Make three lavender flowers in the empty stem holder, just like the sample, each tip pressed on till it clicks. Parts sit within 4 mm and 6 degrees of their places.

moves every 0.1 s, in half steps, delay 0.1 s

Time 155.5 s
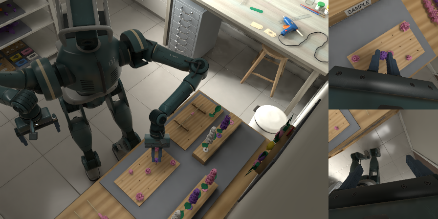C554 R404745391500600500414500448110e336703420 L518808405502585447400499496018e560743492

L573458562e524476601
L574458564e515484601
L574460564e508490599
L574458564
L572460564
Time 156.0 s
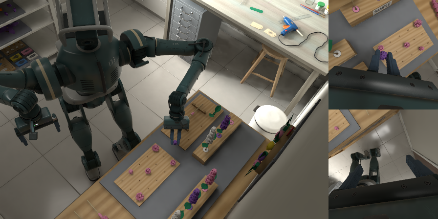C554 R404745391500600500414500448110e336703420 L538796422501585447400499496018e564739520

L572456564
L572458564
L574458564
L572458564
L572458564
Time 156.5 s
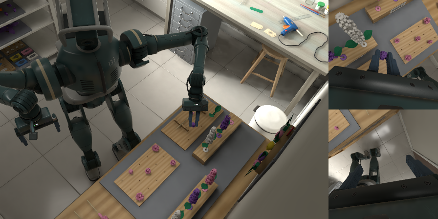C554 R404745391500600500414500448110e336703420 L558784439501584447400499496018e560742543

L575458562
L576460557
L578462549500500500500
L575470536
L564480523
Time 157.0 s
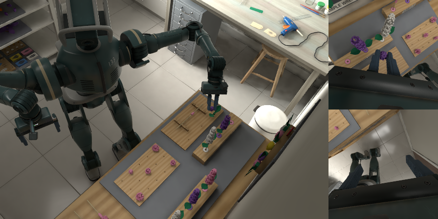C554 R404745391500600500414500448110e336703420 L579774454501584446400499496018e556744552

L547488512
L528494505
L512496501500500500500
hold
L500500500
